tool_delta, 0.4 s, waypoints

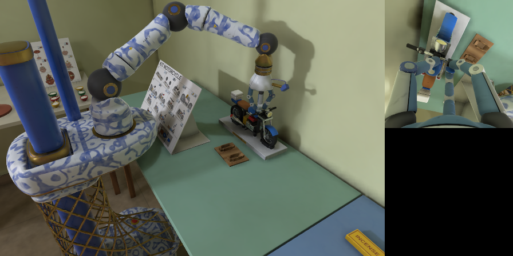R 246 489 893, 1 100 6, -94 3 -34, 15, tips 0 -28 146, 9 4 145, -6 5 145. Base. Camera 674, -2 54 84, 100 3 0

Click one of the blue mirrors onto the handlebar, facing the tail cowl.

R498499499500500500485t500500500i496500499m502499499 B500500500
